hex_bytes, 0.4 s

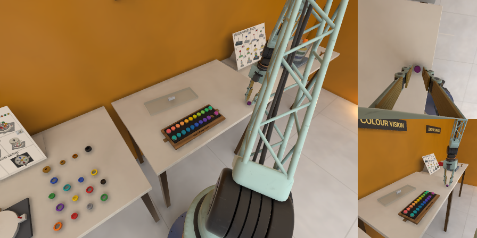R 477 739 812, 0 100 0, 58 0 -81, 38. Camera 1645, 0 76 65, 100 0 0

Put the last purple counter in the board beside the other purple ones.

7FB80388A800800800D36
